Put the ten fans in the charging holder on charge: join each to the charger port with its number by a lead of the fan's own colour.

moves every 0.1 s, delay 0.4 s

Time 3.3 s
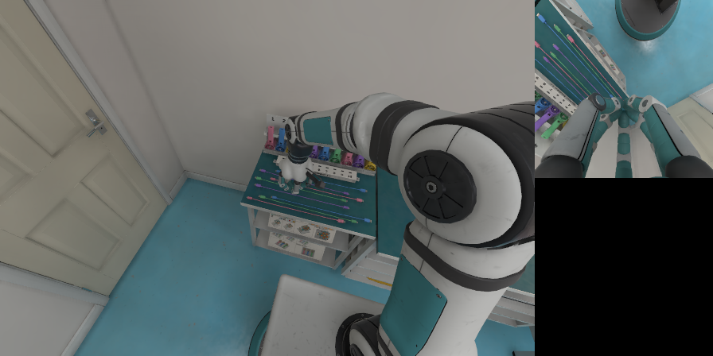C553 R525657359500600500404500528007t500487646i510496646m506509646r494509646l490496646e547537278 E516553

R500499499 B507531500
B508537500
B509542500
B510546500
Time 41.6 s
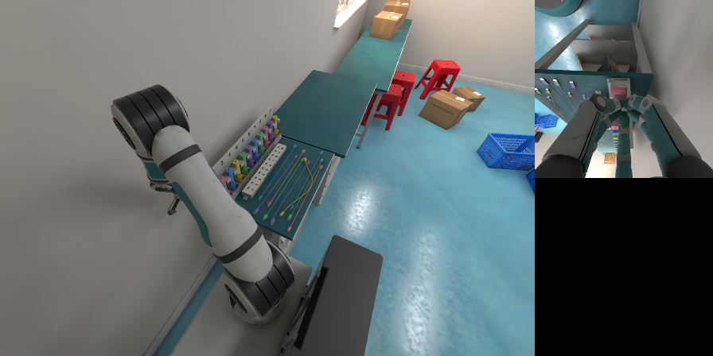C550 R423702395518591537479467592009t500487647i512496647m507510647r492511647l488496647e452560332 E438550

R504548520
R512543527
R517535534
R521525541500501501500
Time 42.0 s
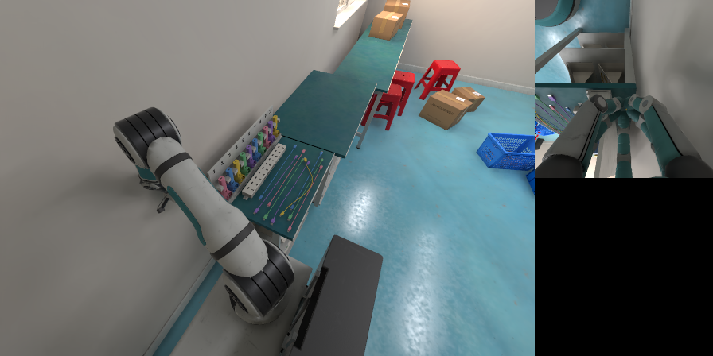C550 R410716403518592534482469594009t500487647i512496647m507510647r492510647l488496647e443576339 E438550

R523516546
R525508548499501499500
R525503549499501498500
R525500549
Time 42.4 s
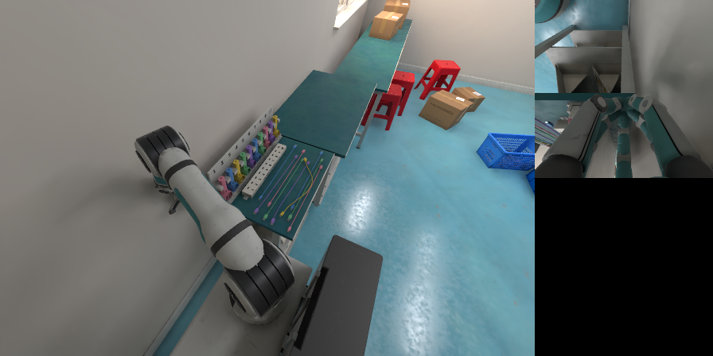C550 R413735414517593534483469594009t500487647i512496647m507510647r492510647l488496647e442594349 E438550

R525499549
R526498549499501500500m499499499
R525498547500501500500
R520498537500500500500
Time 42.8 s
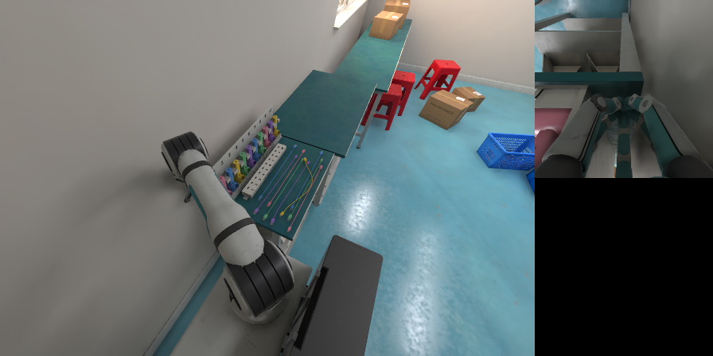C550 R423740435517593533483470594009t500487647i512496647m507510647r492510647l488496647e450605359 E438550

R514500525500500500500
R507505512m500499500
R502510503
R500510499
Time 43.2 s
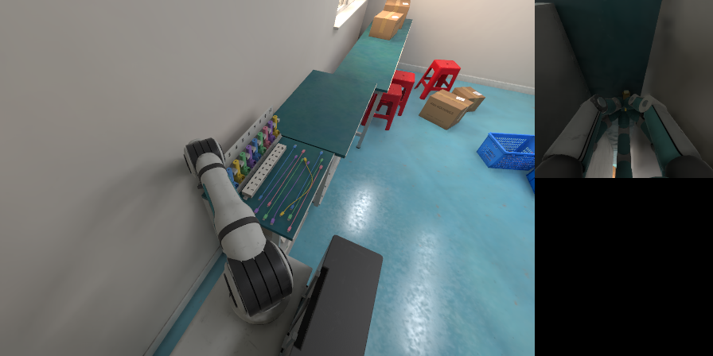C550 R435741456516593534483469594009t500487647i512496647m507510647r492510647l488496647e459616365 E438550

R500508498
R499504496
R498502494
R496502491i501499500
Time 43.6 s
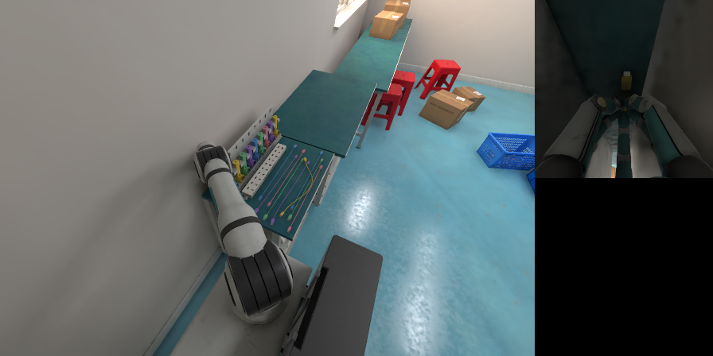C550 R438743463515593534483469593009t500487647i512496647m507510647r492510647l488496647e462624367 E438550

R494501486
R492501482i502497501
R491500480
R490500478t500498500m500499499
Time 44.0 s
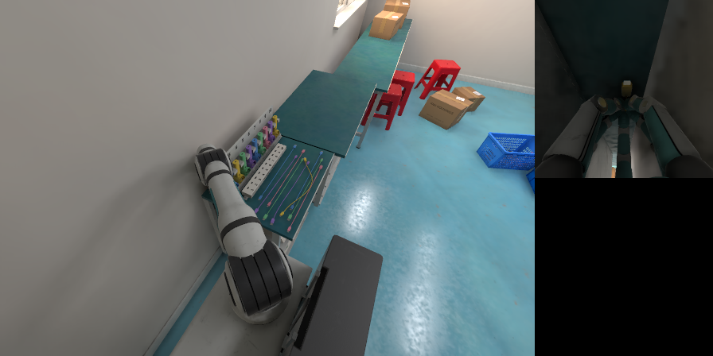C550 R438745462515593534484468593009t500488647i510498646m507511647r492510647l488497647e462626366 E438550

R489500478t500498501
R493500485t500498501
hold
Rt500497501
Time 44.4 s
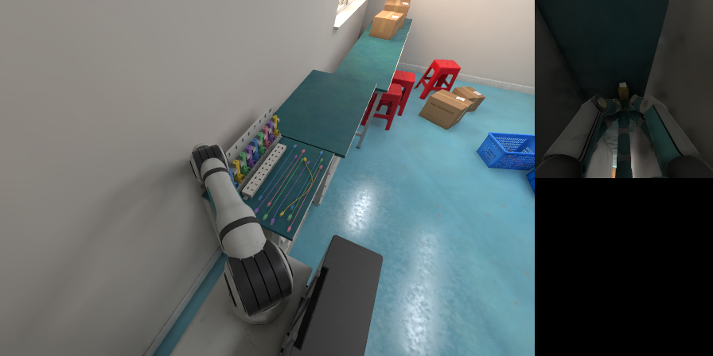C550 R435745456515593534484468593008t500489646i511497646m507511647r492511647l488497647e459621365 E438550

hold
Rm500499500
Rt500497502
R498500494i500500501
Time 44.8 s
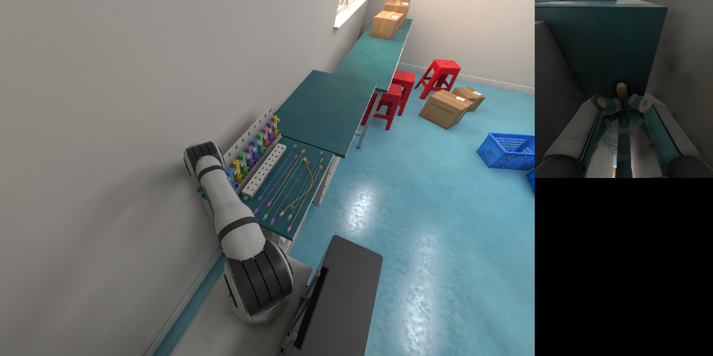C550 R432745451515593534484468593008t500489646i511496646m507510647r492511647l488497647e457617364 E438550

R493501486
R489501478
R487500475
R487501474t500496502i501499500
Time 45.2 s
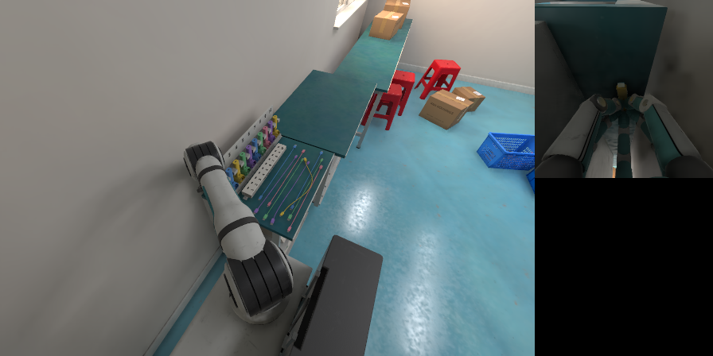C550 R432745451515593534484469593008t500488646i512496646m507510647r492511647l488497647e457617364 E438550

R488501475
R488501476
R489500478
R491500480t500495502
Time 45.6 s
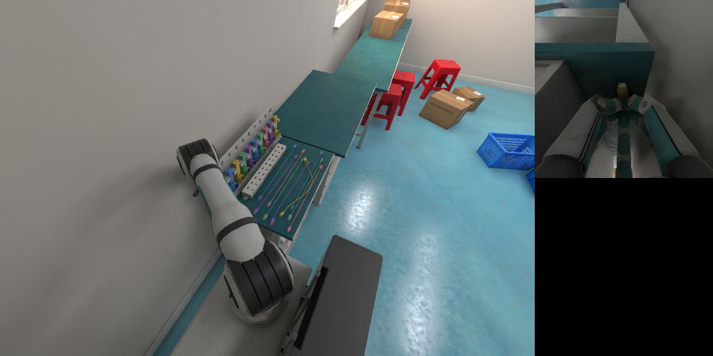C550 R428745443515593534484468593008t500489646i511497647m507510647r492511647l488497647e454613362 E438550

R492501483m500499499
R494501486
R495500489
R497500493t500495503
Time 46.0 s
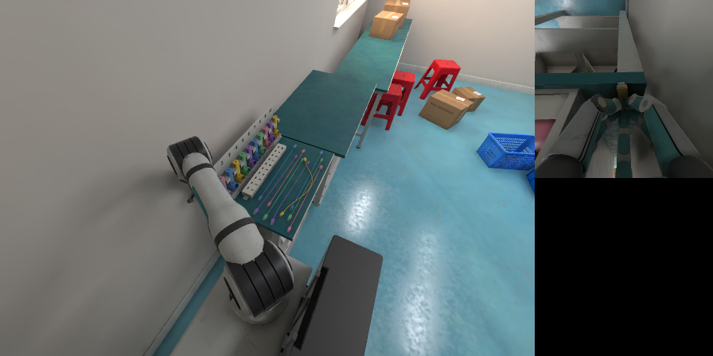C550 R423745434515593534484468593008t500489646i512496647m507510647r492511647l488497647e450609359 E438550

R499497497
R500492499
R500486499i499501500
R500483499t500501500
